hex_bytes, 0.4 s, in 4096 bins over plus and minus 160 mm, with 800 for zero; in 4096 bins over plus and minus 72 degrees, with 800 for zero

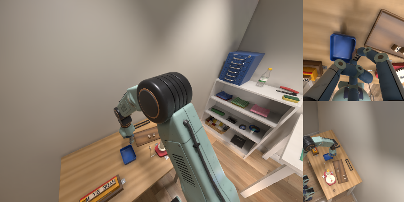R -149 600 407, 0 100 0, 98 -1 20, 28, tips 0 29 102, 17 9 149, -16 9 149. Base. Camera 707, 0 57 82, 100 0 0

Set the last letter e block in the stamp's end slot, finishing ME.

3F44757847FB7FC738E8F800800800800800800800800800800800800
